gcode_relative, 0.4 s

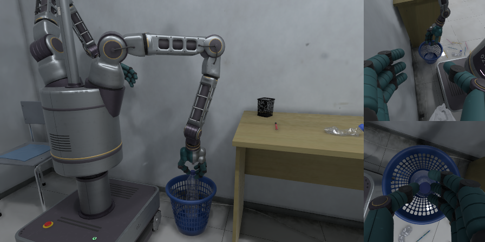R 344 -476 410, 41 14 -90, 32 -95 0, 26, tips 0 -27 231, 37 21 234, 0 27 235, -37 21 234. L 458 25 951, -8 -78 -63, -98 17 -9, 100, tips 0 66 232, 37 -62 235, 0 -62 235, -37 -62 235. Camera -897 -863 1106, 91 33 -27, 33 -94 -3

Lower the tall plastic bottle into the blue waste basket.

T1 G91 G1 X0.0 Y-0.4 Z-47.9 A0.0 B0.0 C0.0 S11.3
T2 G91 G1 X0.0 Y0.0 Z0.0 A0.0 B0.0 C0.0 S99.8
